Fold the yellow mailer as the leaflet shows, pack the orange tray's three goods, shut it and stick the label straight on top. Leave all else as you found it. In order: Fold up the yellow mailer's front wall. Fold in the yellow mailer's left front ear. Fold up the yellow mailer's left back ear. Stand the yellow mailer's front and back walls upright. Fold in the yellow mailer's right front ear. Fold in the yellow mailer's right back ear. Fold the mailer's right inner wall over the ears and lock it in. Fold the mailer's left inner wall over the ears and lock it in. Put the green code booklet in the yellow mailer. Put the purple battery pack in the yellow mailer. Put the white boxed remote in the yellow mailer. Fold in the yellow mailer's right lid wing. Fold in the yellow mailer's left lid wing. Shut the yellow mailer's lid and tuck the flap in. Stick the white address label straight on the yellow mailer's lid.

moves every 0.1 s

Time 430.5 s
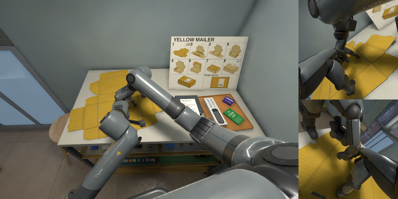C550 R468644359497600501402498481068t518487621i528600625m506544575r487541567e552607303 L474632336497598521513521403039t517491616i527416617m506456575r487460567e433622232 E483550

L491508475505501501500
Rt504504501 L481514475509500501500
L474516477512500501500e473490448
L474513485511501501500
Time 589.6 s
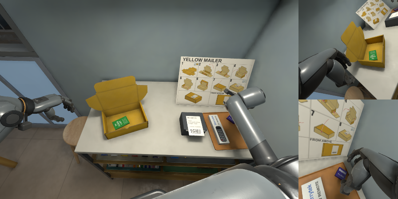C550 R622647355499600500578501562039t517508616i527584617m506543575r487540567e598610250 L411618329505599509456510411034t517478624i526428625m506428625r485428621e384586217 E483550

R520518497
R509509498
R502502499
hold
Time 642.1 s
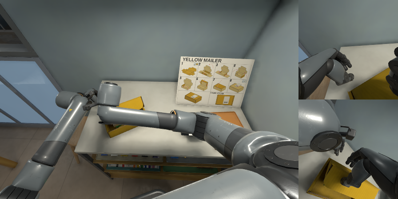C550 R457629347498600505466495594046t517515624i526577625m506577624r485577621e552602307 L433650371542590515534499406020t517471623i525435625m506435625r486435621e414609251 E483550

R505520484514500505500t502503500 L508529502
R505520483516500505500 L504523500
R504519484517500505500 L502512499
R503518487516499506500 L502505497
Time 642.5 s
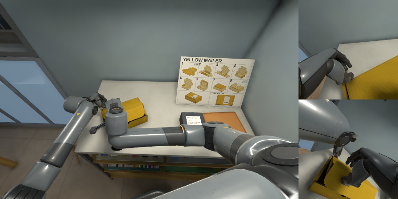C550 R459636340490596528468471590043t518517624i526577625m506577624r485577621e560608300 L435657372541590515534500406016t518467623i525435625m506435625r486435621e418611251 E483550

R501515491513499505500t500501499e511504493 L502503496t499505501
R500511493509500503500 L502503495
R499506497505500502500 L502503495t499508502
R499503500 L502503496t499510502
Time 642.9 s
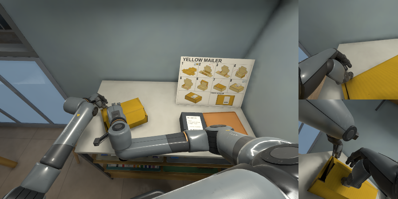C550 R459639338486591538469459586044t516516623i526577625m506577624r485577621e564609298 L435657370541590515534500406014t518466622i525435625m506435625r486435621e418611250 E483550

L502503496t498511502
L502503497t498512502
Rt502503500 Lt498513502
Lt498514502
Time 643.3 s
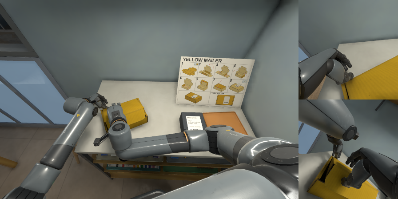C550 R459639338486591538469459586045t516515623i526577625m506577624r485577621e564609298 L435657370541590515534500406017t517468623i525435625m506435625r486435621e418612250 E483550

Rt502504501
Lt499513502
Lt499513502
Rt503505500 Lt499513501
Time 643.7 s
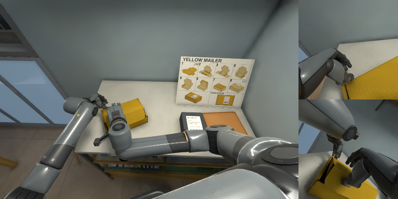C550 R459639338486591538469459586046t516515624i526577625m506577624r485577621e564609298 L435657370541590515534500406020t516471624i525435625m506435625r486435621e418612250 E483550

Rt503506500
hold
R499501502501498500500 L501505497
R499502502502496500500t503506499 L501507497t500511501
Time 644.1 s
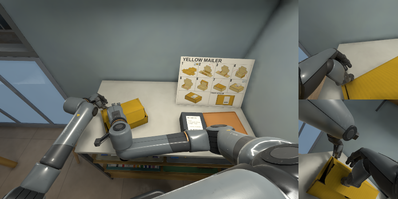C550 R459639338485591538467459585045t517516624i526577625m506577624r485577621e565609298 L435657371541590515534501406021t517472623i525435625m506435625r486435621e418611250 E483550

R499502503503495501500 L501508497
R498502504503495501500t502506499
R497502506
R497501508 Lt498511501
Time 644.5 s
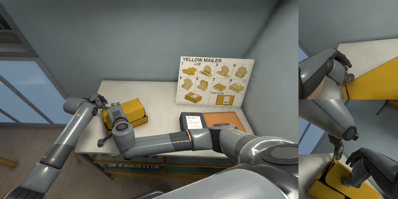C550 R459639339483590540463457582044t517516623i526577625m506577624r485577621e567608299 L435657371541590515534500406020t518472623i525435625m506435625r486435621e418611250 E483550

R496502508
R496503508 Lt497511501
R497502507
hold
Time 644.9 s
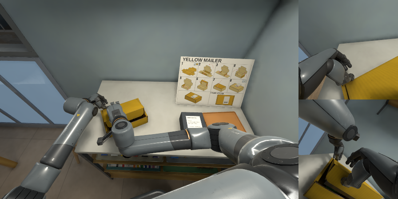C550 R458639340483590540463457582045t517515623i526577625m506577624r485577621e566608299 L435657371541590515534500406020t517472623i525435625m506435625r486435621e418611250 E483550

hold
R500506503503499502500t502507500
R502510500506499503500
R503512498508500503500t502508500 Lt497511502
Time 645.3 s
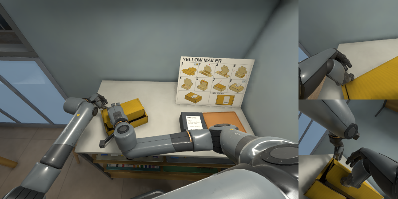C550 R459641339480587544464452580044t518516623i526577625m506577624r485577621e567608298 L435657371541590515534500406020t517472623i525435625m506435625r486435621e418611250 E483550

R503514497509500504500t501508500
R502515498510500504500
R502514498510500504500t500503500i500503500m500503500r500503500
R501510499t500501500e500500500 Lt497510500
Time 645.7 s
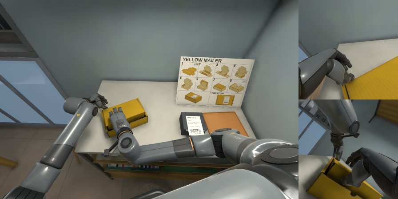C550 R460646337475580555467440573044t518518624i526578625m506578624r485579621e569610295 L435657371541590515534500406021t517472625i525435625m506435625r486435621e418611250 E483550

R500507501501500500500e500498502
R501503502494500497500t500500501e500499502
R501501501489500495500t500500501
R501499500486500493500t500499500
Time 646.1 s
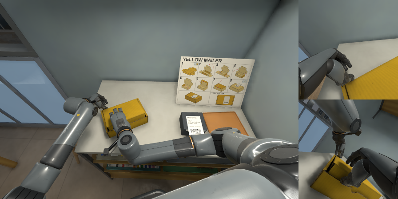C550 R460647336479587545464450579047t518516624i527579625m506580624r484580621e569610295 L435657371541590515534500406023t517474624i525435625m506435625r486435621e418611250 E483550

R502499500485500492500 Lt497509500
R501499499485500493500t499499499 Lt498506500
R501500497484500493500t499498499 Lt498503500
R501501497485500493500t499498500e492496508 Lt498502500
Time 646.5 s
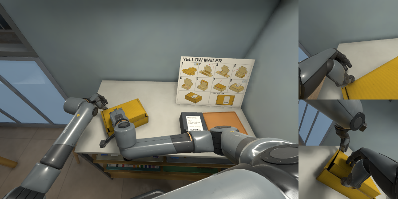C550 R462647334489597523459474588049t517515623i527579625m506581624r484580621e568609297 L435657370541590515534500406025t516477624i525435625m506435625r486435621e418611250 E483550

R500502498486500494500 Lt498501500
R500505498489500495500t500499500 Lt498500500
R500506498494500497500 Lt498500500
R501508499497500498500m500497500 Lt499499500
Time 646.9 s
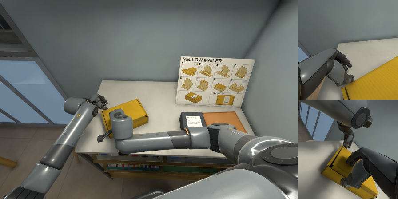C550 R462649333495599510458489590050t517514623i527580625m506581624r484580621e565608299 L435658370541590515534500406023t516474624i525435625m506435625r486435621e418612250 E483550

R501510499
R501511499 Lt500499500
R501509499
R501506499
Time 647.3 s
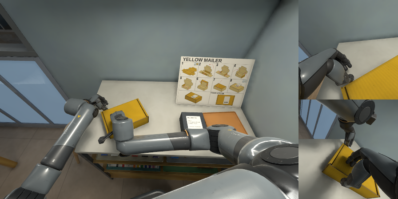C550 R462652333496599510458489590050t517514623i527580625m506580624r484580621e565609298 L435659370541590515534500406021t515473624i525435625m506435625r486435621e418612249 E483550

hold
Lt501500501
hold
R500502500 L499498501
R500493500 L497490502t501499500
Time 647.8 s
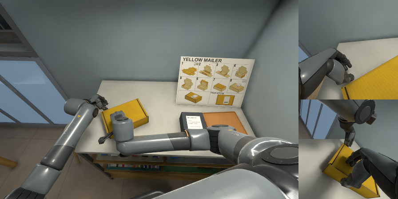C550 R462652332496599510458489590050t517514623i527580625m506580624r484580621e565609298 L435658370541590515534500406021t516473624i525435625m506435625r486435621e418612249 E483550

R501482500t500503500i500497500m500497500r500497500 L495482502t501499499
R505473499501502500500t500505500i500495500m500495500r500495500e504495505 L493475500500502501500
R513473497503504500500m500495500e509495502 L492473497501504502500
R527478495507508501500t500504500i500495500m500495500r500495500e519498495 L492478490503509504500
